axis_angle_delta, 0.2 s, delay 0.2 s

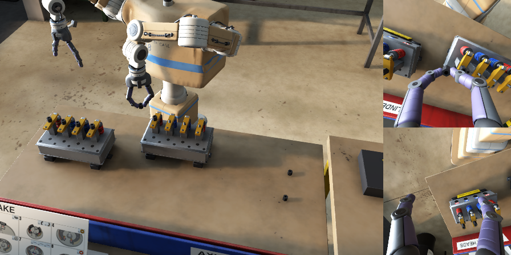R 325 -305 299, 0 0 -100, 0 100 0, 126, tips 0 -74 146, 0 74 147. L 330 79 231, 0 -1 -100, -71 71 0, 10, tips 0 12 146, 0 -15 146. Base. Camera 1157 839 1142, -62 -39 -68, -54 84 1

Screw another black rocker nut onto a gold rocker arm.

right position: -0.1 -0.1 0.0; rotation: 0.83 -0.46 -0.31 0.1; thumb: 0.0 0.0 0.0; index: 0.0 0.0 0.0
left position: -0.1 -0.1 0.0; rotation: 0.87 -0.32 -0.37 0.1; gripper: 0.0; thumb: 0.0 -1.4 -0.7; index: 0.0 2.2 -1.1
base: -0.9 3.2 10.7
